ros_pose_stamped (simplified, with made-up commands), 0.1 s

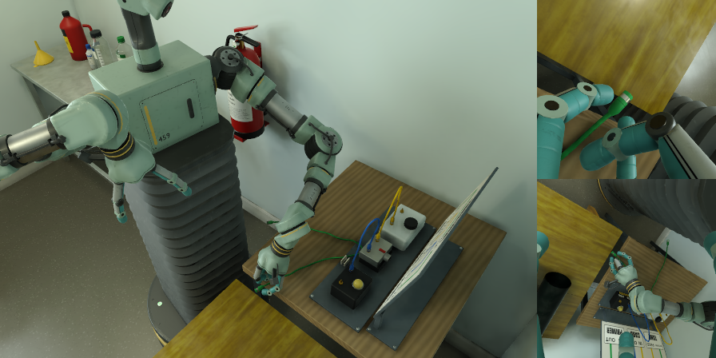R 338 -187 1277, -15 22 -96, -20 95 25, 142, tips 0 -82 147, 71 41 147, -71 41 147. L 434 1 820, -12 -46 -88, -19 -86 47, 34, tips 0 -29 102, 19 -11 146, -20 -12 147. Base. Camera 1003 -361 1890, -58 43 -69, 63 78 -4
right_pose: {position: {x: 0.3384, y: -0.1866, z: 1.2773}, orientation: {x: 0.109, y: -0.985, z: -0.120, w: 0.063}}
right_gripper: {position: 0.1421}
right_thumb: {thumb_x: 0.0000, thumb_y: -0.0818, thumb_z: 0.1467}
right_index: {index_x: 0.0707, index_y: 0.0408, index_z: 0.1467}
right_middle: {middle_x: -0.0707, middle_y: 0.0408, middle_z: 0.1467}
left_pose: {position: {x: 0.4341, y: 0.0006, z: 0.8201}, orientation: {x: 0.964, y: -0.108, z: -0.035, w: 0.242}}
left_gripper: {position: 0.0335}
left_thumb: {thumb_x: 0.0000, thumb_y: -0.0288, thumb_z: 0.1021}
left_index: {index_x: 0.0195, index_y: -0.0111, index_z: 0.1464}
left_middle: {middle_x: -0.0200, middle_y: -0.0116, middle_z: 0.1465}
base: {forward: 0.0000, left: 0.0000, turn_left: 0.000}

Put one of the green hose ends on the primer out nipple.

right_pose: {position: {x: 0.3385, y: -0.1866, z: 1.2773}, orientation: {x: 0.109, y: -0.985, z: -0.120, w: 0.063}}
left_pose: {position: {x: 0.4348, y: 0.0040, z: 0.8159}, orientation: {x: 0.972, y: -0.079, z: -0.070, w: 0.212}}
left_gripper: {position: 0.0333}
left_thumb: {thumb_x: 0.0000, thumb_y: -0.0287, thumb_z: 0.1021}
left_index: {index_x: 0.0190, index_y: -0.0108, index_z: 0.1463}
left_middle: {middle_x: -0.0201, middle_y: -0.0117, middle_z: 0.1465}
base: {forward: 0.0000, left: 0.0001, turn_left: 0.000}
